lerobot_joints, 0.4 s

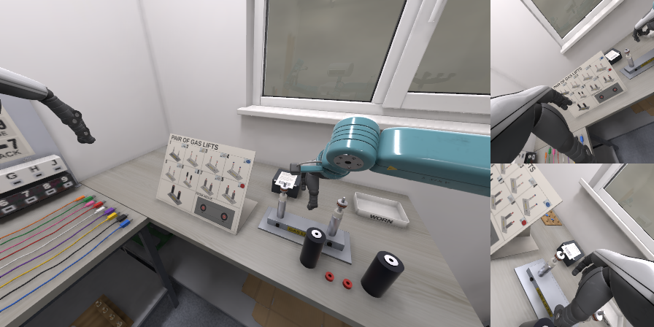R joints 121 28 -96 100 -110 75 -110, 599 -76 203, -1 0 -100, 99 10 -1, 43, tips 15 7 120, 15 88 123, 6 43 74. L joints 156 79 -81 118 104 -109 41, 380 364 398, 0 0 -100, -100 0 0, 96, tips 15 12 123, 21 -106 124, 4 -106 125. Torso joints 172. Base. Head 12 29. Camera 219 19 500, 86 18 -48, 21 -98 0
{"right_j1.pos": 121.1, "right_j2.pos": 27.8, "right_j3.pos": -95.6, "right_j4.pos": 99.9, "right_j5.pos": -109.8, "right_j6.pos": 75.3, "right_j7.pos": -109.9, "right_grip.pos": 45, "right_thumb_x.pos": 15.2, "right_thumb_y.pos": 7.5, "right_thumb_z.pos": 120.4, "right_index_x.pos": 15.1, "right_index_y.pos": 88.2, "right_index_z.pos": 122.9, "right_middle_x.pos": 6.3, "right_middle_y.pos": 43.5, "right_middle_z.pos": 74.3, "left_j1.pos": 156.4, "left_j2.pos": 79.1, "left_j3.pos": -81.3, "left_j4.pos": 118.0, "left_j5.pos": 103.7, "left_j6.pos": -108.8, "left_j7.pos": 41.4, "left_grip.pos": 100, "left_thumb_x.pos": 15.1, "left_thumb_y.pos": 12.0, "left_thumb_z.pos": 123.1, "left_index_x.pos": 21.2, "left_index_y.pos": -105.6, "left_index_z.pos": 124.2, "left_middle_x.pos": 4.1, "left_middle_y.pos": -106.2, "left_middle_z.pos": 125.3, "t1.pos": 171.9, "forward.pos": 0.0, "left.pos": 0.0, "turn_left.pos": 0.0, "pan.pos": 11.9, "tilt.pos": 28.9}

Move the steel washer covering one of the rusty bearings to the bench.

{"right_j1.pos": 118.3, "right_j2.pos": 13.3, "right_j3.pos": -95.0, "right_j4.pos": 74.2, "right_j5.pos": -108.2, "right_j6.pos": 71.2, "right_j7.pos": -120.6, "right_grip.pos": 29, "right_thumb_x.pos": 16.4, "right_thumb_y.pos": 18.6, "right_thumb_z.pos": 106.4, "right_index_x.pos": 16.3, "right_index_y.pos": 77.7, "right_index_z.pos": 107.4, "right_middle_x.pos": 5.8, "right_middle_y.pos": 43.2, "right_middle_z.pos": 74.0, "left_j1.pos": 156.5, "left_j2.pos": 79.0, "left_j3.pos": -81.2, "left_j4.pos": 118.0, "left_j5.pos": 103.8, "left_j6.pos": -108.8, "left_j7.pos": 41.5, "left_grip.pos": 100, "left_thumb_x.pos": 15.1, "left_thumb_y.pos": 12.0, "left_thumb_z.pos": 123.1, "left_index_x.pos": 21.2, "left_index_y.pos": -105.6, "left_index_z.pos": 124.2, "left_middle_x.pos": 4.1, "left_middle_y.pos": -106.2, "left_middle_z.pos": 125.3, "t1.pos": 171.9, "forward.pos": 0.0, "left.pos": 0.0, "turn_left.pos": 0.0, "pan.pos": 11.9, "tilt.pos": 28.9}
